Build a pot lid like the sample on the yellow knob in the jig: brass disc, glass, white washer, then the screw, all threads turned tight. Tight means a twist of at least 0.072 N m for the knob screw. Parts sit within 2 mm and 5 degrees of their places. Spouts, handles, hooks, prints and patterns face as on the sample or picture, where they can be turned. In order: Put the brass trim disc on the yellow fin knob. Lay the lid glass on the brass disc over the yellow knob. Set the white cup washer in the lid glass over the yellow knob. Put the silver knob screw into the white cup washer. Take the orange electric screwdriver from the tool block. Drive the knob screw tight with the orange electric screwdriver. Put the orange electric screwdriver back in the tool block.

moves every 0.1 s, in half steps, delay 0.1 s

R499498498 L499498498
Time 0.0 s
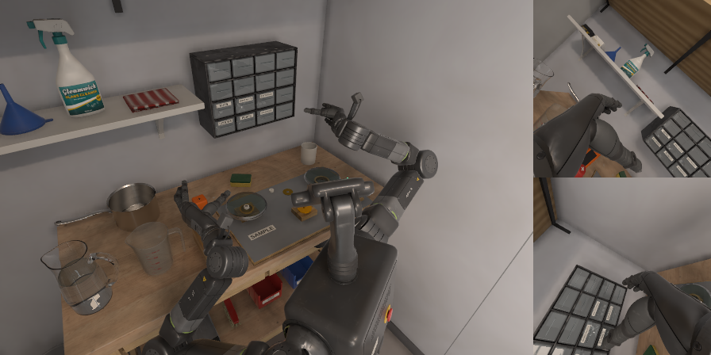C535 R543600495424498565564519575096t515488623i521606624m504606625r487607622l472604602e626637461 L459621407511495599598517490096t515512623i521394624m504394625r487393622l472396602e439693337

R500494496 L501494497e506502508
R502482495e508482492 L502484495e520504520
R504468494e515464485 L504470494e533498525
R504458494501500502500e518448481 L502458495501500502500e540490522
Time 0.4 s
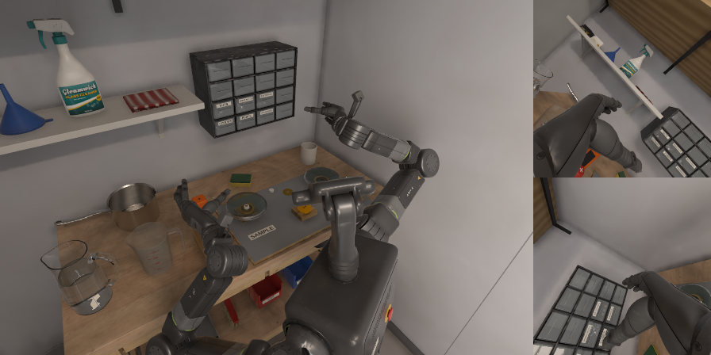C535 R543598495424498565564520575096t515488623i521606624m504606625r487607622l472604602e627635460 L459619407511495599598517490096t515512623i521394624m504394625r487393622l472396602e440693339

R504448494e517436479 L502448495e542478521
R500442496e515428476 L500442496e541468523
R499444498e513430479 L499444498e537464519
R497448499e512434482 L497448499e534464513
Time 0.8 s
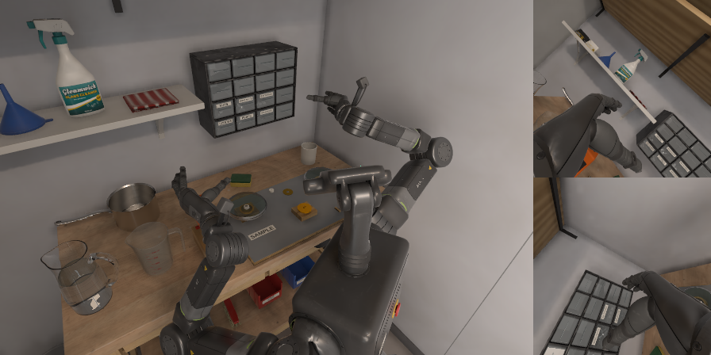C535 R544587494424497565563520575096t515488623i521606624m504606625r487607622l472604602e630622455 L460608407511495599598519490096t515512623i521394624m504394625r487393622l472396602e448688344

R497452499e510440487 L497454499e529468507
R497452499e508442488 L497454499e528466505
R497454497e507444490 L497456499e526468504
R497454497e507442490 L497456499e527466506
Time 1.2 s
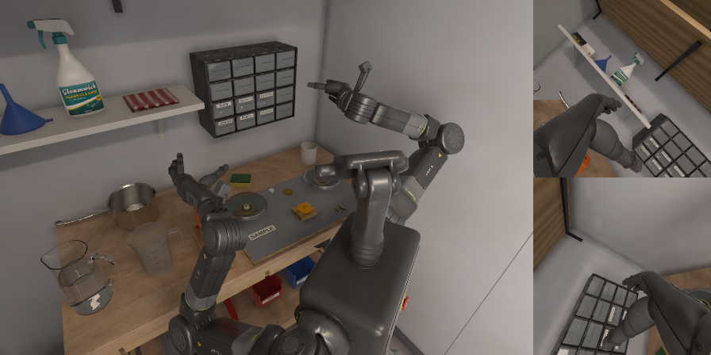C535 R544577494424497565563520575096t515488623i521606624m504606625r487607622l472604602e633609452 L460598407511495599598518490096t515512623i521394624m504394625r487393622l472396602e454681346

R496454500e507444490 L496456500e527466506
R496456500e506444493 L496456500e525464507
R496458500e504448494 L497458499e524466505
R496458500e504448494 L497458499e523466507
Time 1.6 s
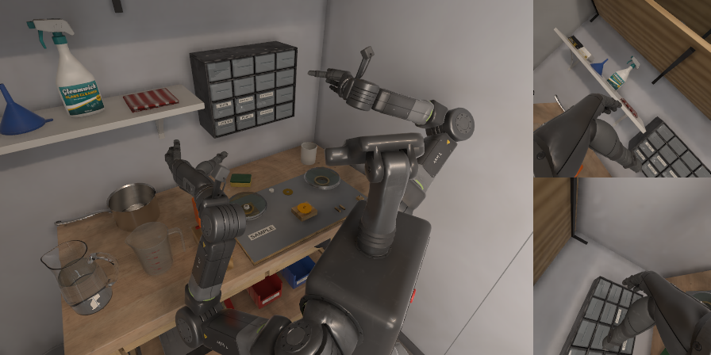C535 R544569495424497565563520575096t515488623i521606624m504606625r487607622l472604602e634597450 L460590407511495599598518490096t515512623i521394624m504394625r487393622l472396602e459674347

R496456500e504448494 L496458500e524464509
R495456498499500498500e504450494 L496460500e525466511
R495458498e502452495 L496460500e526466515
R497460499e505454496 L497462499501500497500e529468516
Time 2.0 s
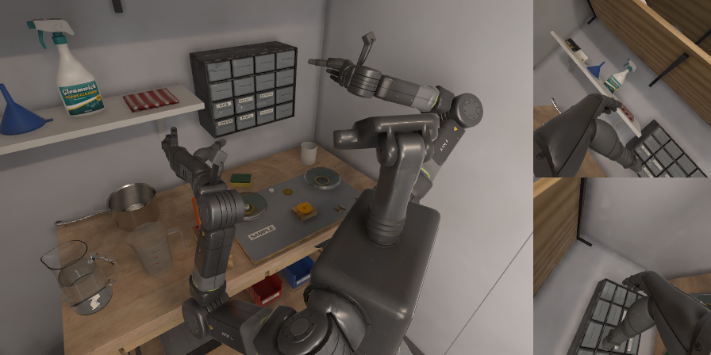C535 R544560495424498565563520575096t515488623i521606624m504606625r487607622l472604602e634586449 L459581407511495599598518490096t515512623i521394624m504394625r487393622l472396602e464667349

R497470499e504460500 L497470497e533476510
R497480499e504472500 L497482497e532486512
Re502488499 Le524496514
hold
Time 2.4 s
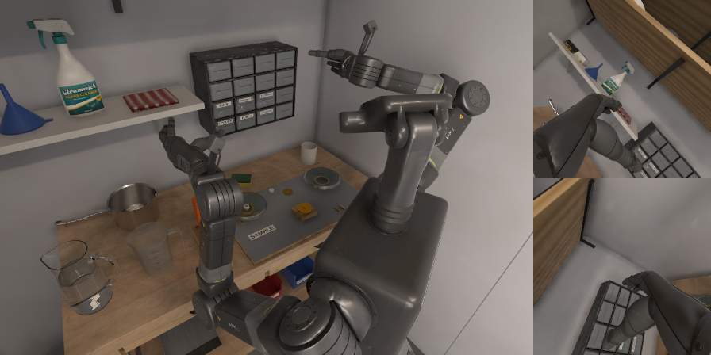C535 R543555495424498565563520575096t515488623i521606624m504606625r487607622l472604602e635577448 L459576407511494599598517490096t515512623i521394624m504394625r487393622l472396602e470662351

L497498499
R497496497
hold
hold
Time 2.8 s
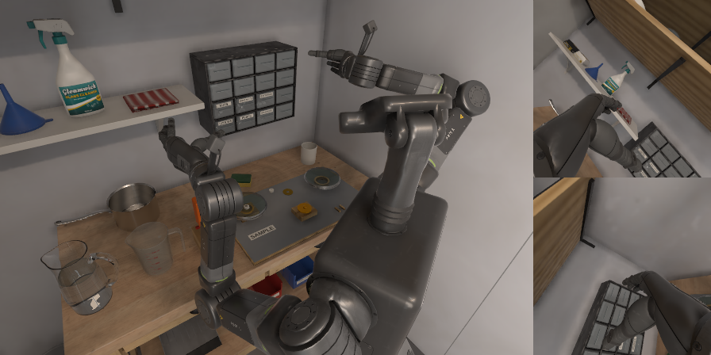C535 R543555495424498565563520575096t515488623i521606624m504606625r487607622l472604602e635577448 L459576407511494599598517490096t515512623i521394624m504394625r487393622l472396602e471662352

Li499500500m500504500
Li498500500m500524497r500516501l500505502
Li496500500m501550480r500543492l502529507
Li495500500m502553457r502561465l506557491
Lm502532458r503546448l507557463
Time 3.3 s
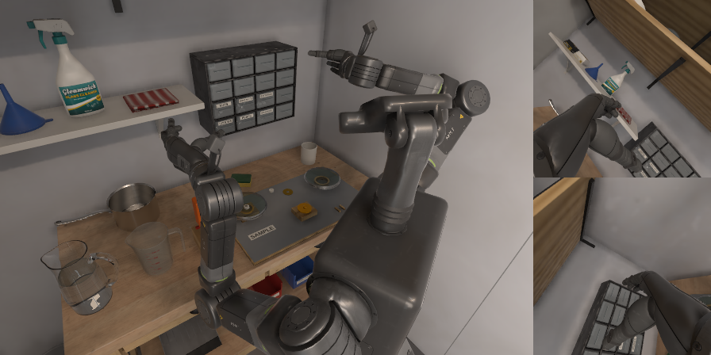C535 R543555495424498565563520575096t515488623i521606624m504606625r487607622l472604602e635577448 L459576407511494599598517490088t515512623i519395624m504424620r487415621l472407607e471662352

Lm501511476r502519460l504530455
Lm500502492l500506469
Lm500501495r500500496l500500491
Lt500499501i500502501r500500496l501499496
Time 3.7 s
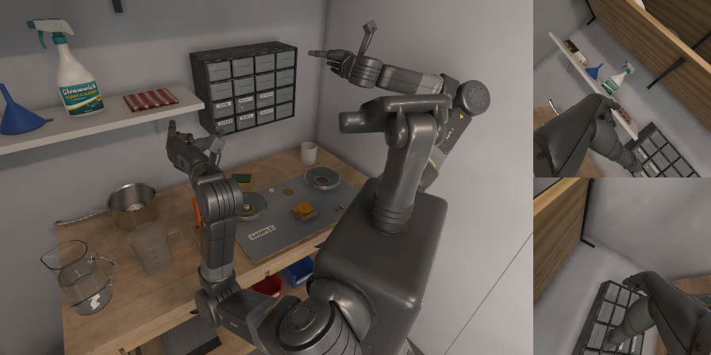C535 R543555495424498565563520575096t515488623i521606624m504606625r487607622l472604602e635577448 L459576407511494599598517490071t515512623i515396624m506456578r490460570l478462564e471662352

L497504499498502505500t500493501i500507501
L498512501494504511500t500488502i500512501e481508471
L498522501491508519500t500486501i500512496e464512444
L498530501489510525500i500511491e452512421
